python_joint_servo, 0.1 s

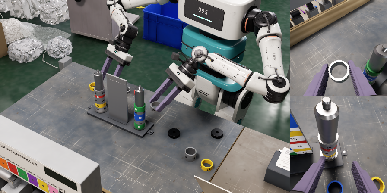R joints 47 59 -62 127 36 -81 -113, 487 -255 118, 56 -4 -83, -8 -100 0, 62. L joints 65 42 -72 126 37 -77 -121, 519 84 202, 67 -25 -70, -35 -94 0, 45. Torso joints 396. Base. Camera 1425 889 1187, -57 -54 -62, -69 72 1
right.servo_j([0.816, 1.031, -1.075, 2.215, 0.630, -1.405, -1.967])
right.gripper.move(0.062)
left.servo_j([1.130, 0.735, -1.256, 2.192, 0.639, -1.338, -2.105])
left.gripper.move(0.045)
torso.move(0.396)
base.move(0.000, 0.000, 0.000)

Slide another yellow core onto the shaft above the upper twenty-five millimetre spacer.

right.servo_j([0.754, 1.054, -1.086, 2.239, 0.513, -1.436, -1.814])
left.servo_j([1.230, 0.627, -1.218, 2.181, 0.723, -1.465, -2.078])
left.gripper.move(0.039)
